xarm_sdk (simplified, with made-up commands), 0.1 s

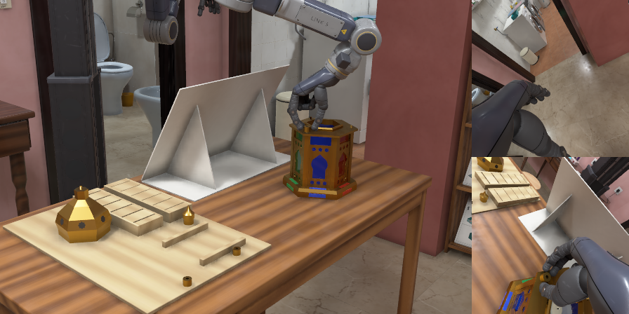R 488 -310 178, 0 0 -100, -94 35 0, 17, tips 15 30 125, 23 63 125, 6 62 125, -10 40 66, -21 39 59. L 243 548 355, 0 0 -100, -50 -86 0, 96, tips 15 12 123, 21 -106 124, 4 -106 125, -13 -107 122, -28 -104 102. Base. Camera 283 -1621 553, 3 94 -33, 100 -3 1
right.set_servo_cartesian([488.3, -309.9, 177.8, -179.9, -0.1, -110.4])
right.set_gripper_position(152)
right.move_thumb(14.6, 30.4, 124.6)
right.move_index(23.2, 62.7, 125.1)
right.move_middle(5.7, 62.4, 125.4)
right.move_ring(-9.6, 40.2, 65.8)
right.move_little(-21.1, 39.1, 59.2)
left.set_servo_cartesian([243.4, 548.4, 355.0, 179.9, 0.1, -30.2])
left.set_gripper_position(850)
left.move_thumb(15.1, 12.0, 123.1)
left.move_index(21.1, -105.7, 124.2)
left.move_middle(4.0, -106.2, 125.3)
left.move_ring(-12.5, -106.9, 121.5)
left.move_little(-28.1, -104.4, 102.2)
base.move(0.0, 0.0, 0.0)

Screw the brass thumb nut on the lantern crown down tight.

right.set_servo_cartesian([488.2, -309.6, 177.8, -179.8, -0.2, -110.5])
right.set_gripper_position(76)
right.move_thumb(14.6, 36.4, 124.6)
right.move_index(23.2, 58.7, 125.1)
right.move_middle(6.7, 57.4, 125.4)
right.move_ring(-9.7, 40.4, 65.5)
right.move_little(-21.0, 39.7, 58.5)
base.move(0.1, 0.0, 0.0)
